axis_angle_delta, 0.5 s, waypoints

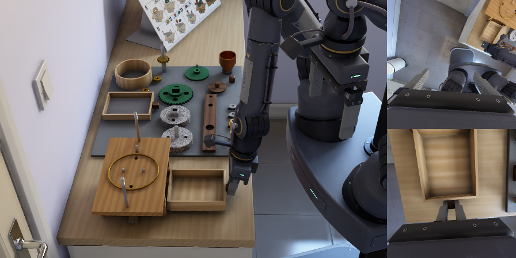R 349 -66 34, 20 -6 -98, -29 -96 0, 15. L 268 221 493, 0 0 -100, 0 -100 0, 110. Base. Camera 653 864 1070, -17 -74 -65, -97 25 -4

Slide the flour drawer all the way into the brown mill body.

right position: 1.0 -0.3 0.1; rotation: -0.24 0.52 0.82 0.4; gripper: 0.0
left position: 0.0 0.1 0.0; rotation: 0.59 -0.79 0.12 0.1
base: 0.1 0.0 0.0
